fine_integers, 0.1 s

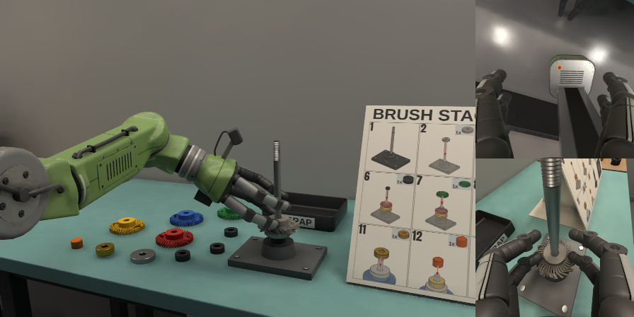R 505 -531 98, 6 -86 -50, -100 -7 1, 37, tips 18 -26 147, 18 27 146, -18 27 147, -18 -27 147. L 346 177 166, 0 0 -100, 0 -100 0, 126, tips 18 74 147, 18 -74 147, -18 -74 147, -18 74 147. Base. Camera -233 -551 360, 97 11 -23, 11 -99 -4
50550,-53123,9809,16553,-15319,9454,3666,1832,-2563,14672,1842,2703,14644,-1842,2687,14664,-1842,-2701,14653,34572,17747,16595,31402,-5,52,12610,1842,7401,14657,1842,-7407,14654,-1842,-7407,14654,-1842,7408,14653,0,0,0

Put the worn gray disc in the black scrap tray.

50502,-53805,9500,16557,-15306,9506,1750,1832,-1747,14669,1842,1597,14645,-1842,1794,14661,-1842,-1593,14652,34546,17753,16597,31405,-5,44,12610,1842,7401,14657,1842,-7407,14654,-1842,-7407,14654,-1842,7408,14653,6,-23,2
